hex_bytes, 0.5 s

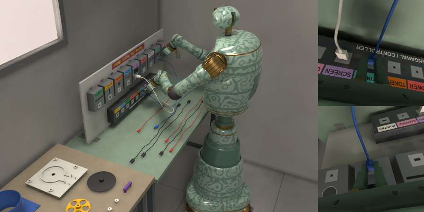R 17 1030 2420, -57 77 28, -44 1 -90, 15. L -98 1196 2187, -57 77 29, -45 0 -89, 15. Base. Camera 1290, 0 51 86, 100 0 0

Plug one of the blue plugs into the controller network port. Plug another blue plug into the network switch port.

7B47FC839800800800FFF7BE802843800800800FFF7FC8017FF
